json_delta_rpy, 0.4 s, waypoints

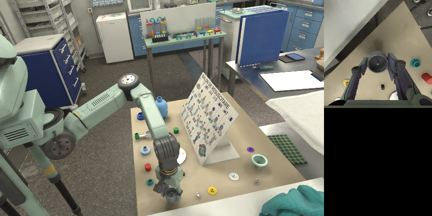R 565 -260 54, 1 0 -100, -55 84 -1, 49. Base. Camera 407 -685 767, 29 77 -57, 91 -41 -10

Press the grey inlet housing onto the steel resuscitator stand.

{"arm": {"position": {"x": 69.4, "y": 127.1, "z": 44.5}, "rotation": {"roll": 0.4, "pitch": 0.3, "yaw": 16.0}, "grip": 0.33}}
